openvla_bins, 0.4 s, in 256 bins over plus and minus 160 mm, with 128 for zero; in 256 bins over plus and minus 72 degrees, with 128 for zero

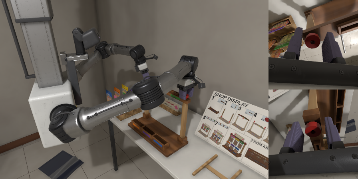R 271 29 992, 4 90 44, -80 29 -52, 42. L 78 -84 1233, 34 83 45, 12 43 -89, 40. Camera 801, -4 -90 -44

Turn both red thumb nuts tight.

128 128 128 128 128 128 115 127 131 129 125 118 148 108
